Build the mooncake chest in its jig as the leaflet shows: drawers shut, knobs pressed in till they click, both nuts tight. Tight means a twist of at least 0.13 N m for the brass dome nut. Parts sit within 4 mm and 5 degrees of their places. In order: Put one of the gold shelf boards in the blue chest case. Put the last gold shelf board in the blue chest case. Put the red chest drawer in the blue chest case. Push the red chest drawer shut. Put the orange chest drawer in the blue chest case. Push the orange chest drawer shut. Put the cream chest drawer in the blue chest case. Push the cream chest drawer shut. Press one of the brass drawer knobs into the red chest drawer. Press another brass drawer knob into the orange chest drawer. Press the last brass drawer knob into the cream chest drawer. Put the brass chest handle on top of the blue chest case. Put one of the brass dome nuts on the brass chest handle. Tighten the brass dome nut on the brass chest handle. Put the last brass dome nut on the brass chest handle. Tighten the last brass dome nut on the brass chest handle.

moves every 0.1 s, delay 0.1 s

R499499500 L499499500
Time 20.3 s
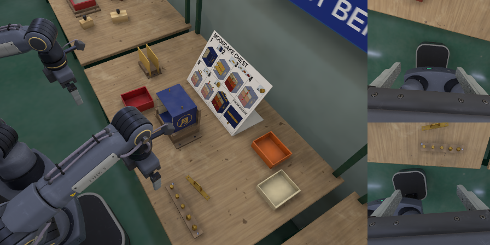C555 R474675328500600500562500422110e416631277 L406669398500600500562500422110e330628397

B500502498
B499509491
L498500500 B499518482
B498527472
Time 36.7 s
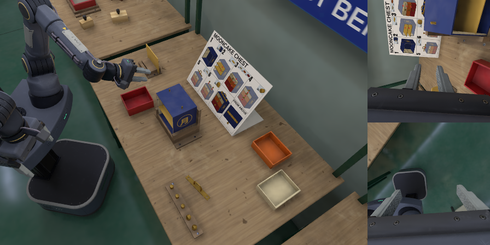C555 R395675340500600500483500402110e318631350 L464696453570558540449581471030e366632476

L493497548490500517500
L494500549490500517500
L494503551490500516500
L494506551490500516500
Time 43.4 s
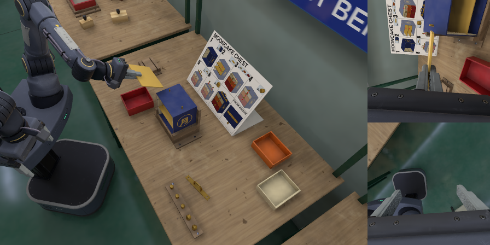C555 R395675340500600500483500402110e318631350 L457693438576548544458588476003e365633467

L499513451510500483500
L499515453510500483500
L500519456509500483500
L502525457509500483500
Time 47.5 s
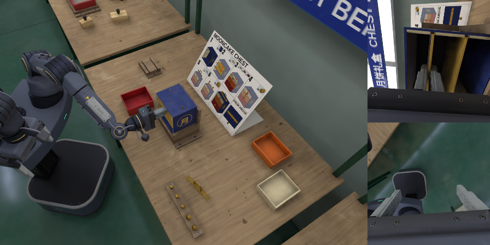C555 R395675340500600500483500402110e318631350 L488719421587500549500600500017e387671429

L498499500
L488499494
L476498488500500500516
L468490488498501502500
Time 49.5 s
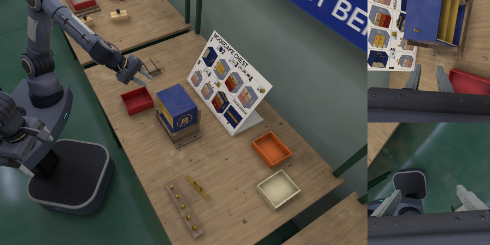C555 R395675340500600500483500402110e318631350 L464706449562578505431557455030e368633489

L491519523488504514500
L491522525487505514500
L491524524487505514500
L491527524487505514500
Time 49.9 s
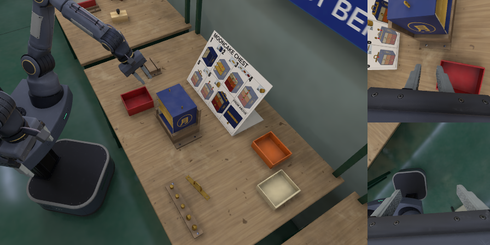C555 R395675340500600500483500402110e318631350 L461715458545588487419534452030e369635500

L491530523488504514500
L490535524488504514500
L490539523488505514500
L492540519490504511500
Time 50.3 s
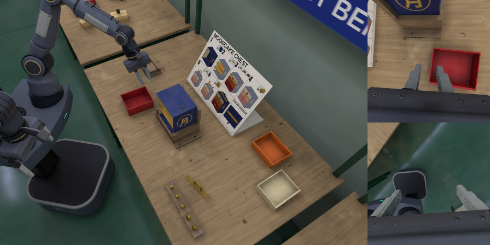C555 R395675340500600500483500402110e318631350 L457729468525592470412509453030e375642509

L495535512494502507500
L496523506497501504500
hold
hold
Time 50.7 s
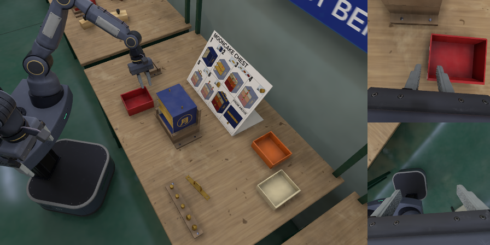C555 R395675340500600500483500402110e318631350 L456739471518591463411500455030e380647513

hold
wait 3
L499500499
hold
hold
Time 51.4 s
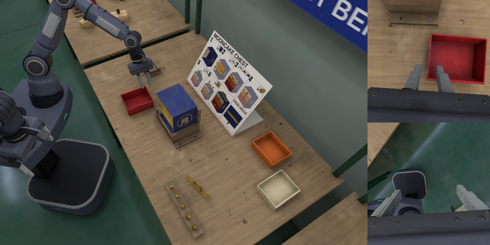C555 R395675340500600500483500402110e318631350 L456739471518591464411500455030e380647513

hold
L499510500
L499521500
L499525500
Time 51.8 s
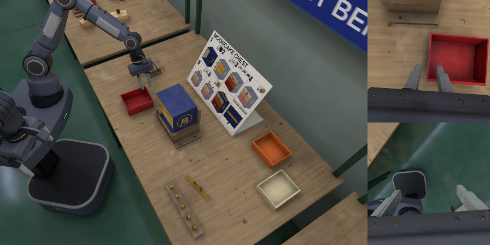C555 R395675340500600500483500402110e318631350 L456743471518591464411500455030e382649513

L500520500500500500470
L499511500
L499504501
hold
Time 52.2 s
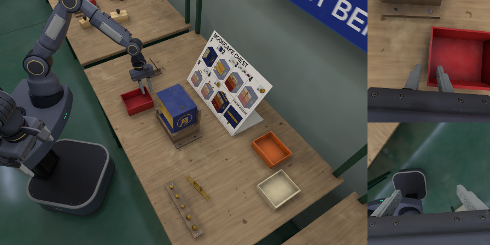C555 R395675340500600500483500402110e318631350 L456749471518591464411500455021e384651514

hold
hold
L499497500
L499486499
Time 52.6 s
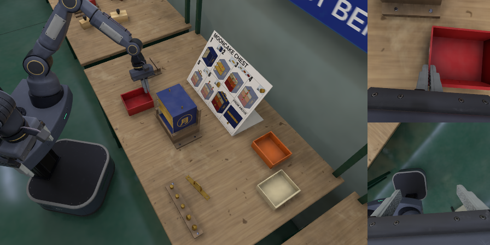C555 R395675340500600500483500402110e318631350 L456749471518591464411500455002e384651514

L498472498500498500500
L495457492500493500500
L492449486500487500500
L487452477500480500500
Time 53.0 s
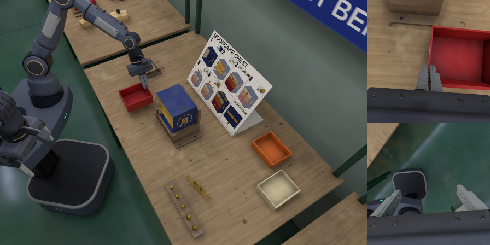C555 R395675340500600500483500402110e318631350 L455734468522591466415500447002e376643510

L484459470499473500500
L482467466499469500500
L483474465500468500500
L486482464500468500500
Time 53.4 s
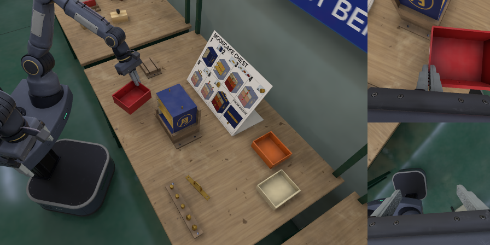C555 R395675340500600500483500402110e318631350 L448720455534591478444501417002e365634501

L489490464499468501500
L492498464499468501500
L496505462499467500500
L500512461499467500500
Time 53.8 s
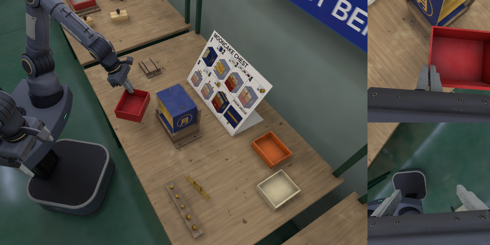C555 R395675340500600500483500402110e318631350 L445719440540592495486500401002e365631486

L503518461499467500500
L506524462500468500500e522517442
L509528465500469499500e523523442
L515531474499473499500
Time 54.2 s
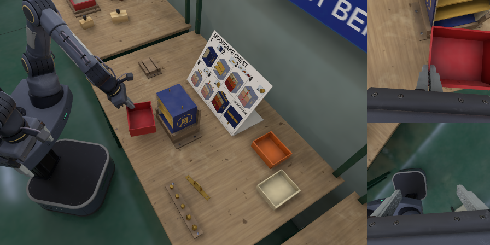C555 R395675340500600500483500402110e318631350 L448728424538591514532501405002e374638463

L519531483499479499500
L514520494499489500500
hold
L500499502
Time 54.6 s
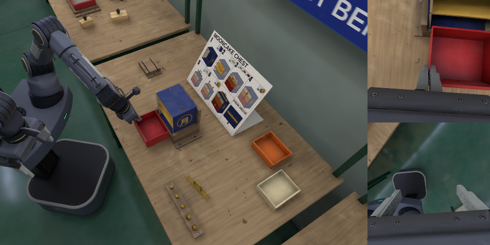C555 R395675340500600500483500402110e318631350 L453737419535592521550501413002e380646452

hold
L499499501500500499500
hold
L501499502
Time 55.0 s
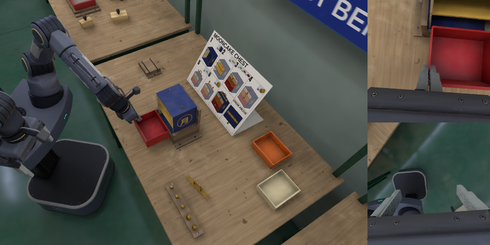C555 R395675340500600500483500402110e318631350 L453737419535591520550500413002e379645452

L505499505500499500500
L508499506
L509498507
L510498507499500499500
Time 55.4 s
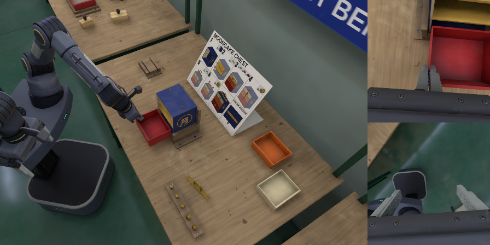C555 R395675340500600500483500402110e318631350 L456737421535591521550500414002e381646453

L511499508
L513499509
L515499510
L517499512
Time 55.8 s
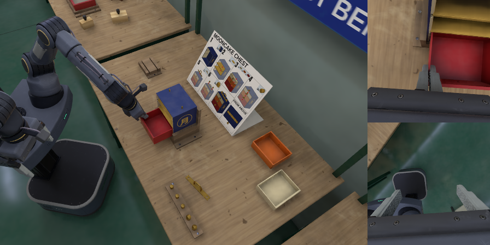C555 R395675340500600500483500402110e318631350 L462737424535591520550500414002e384648454

L517499511
L516499511
L516499511
L513499509500500500514
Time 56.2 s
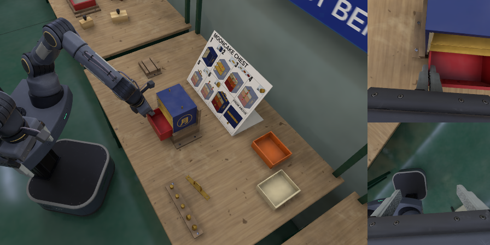C555 R395675340500600500483500402110e318631350 L469737429535591520550500414002e388651456

L507499505
hold
hold
hold
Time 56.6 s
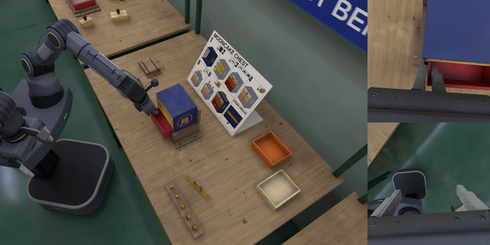C555 R395675340500600500483500402110e318631350 L471737430535591520550500414016e389652456

hold
L498493500
L496480498
L492475488502500496500
L488482472505500491500
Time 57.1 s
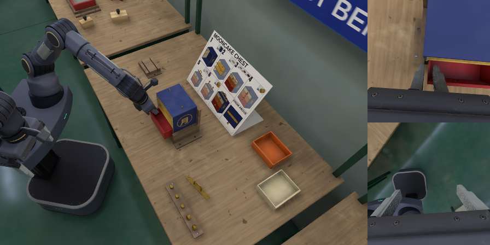C555 R395675340500600500483500402110e318631350 L470732429536591520550500414016e386649456

L486497463507500488500
L488510465507500488500
L494521478506500491500
L502528492
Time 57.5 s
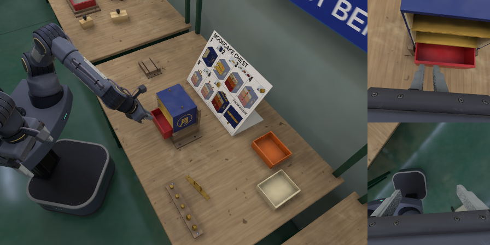C555 R395675340500600500483500402110e318631350 L465732415549582528550500414016e380652441

L511523506
L518512513
L521503514
L520500514
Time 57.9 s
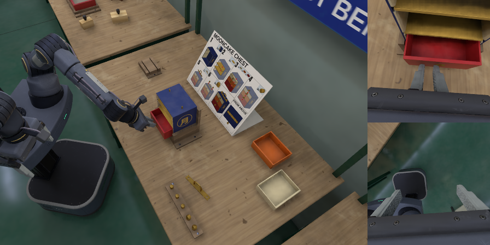C555 R395675340500600500483500402110e318631350 L470740417551581530550500414016e385657440

L517499512
L514498510
L509499508
L504499504
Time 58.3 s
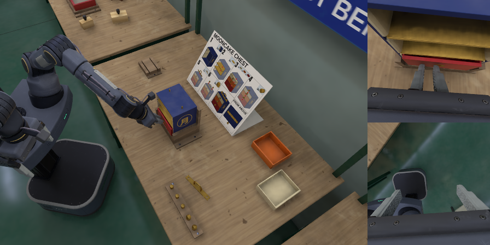C555 R395675340500600500483500402110e318631350 L477740421551581530550500414016e388659442

hold
hold
hold
L486496495
L471491490500501501500
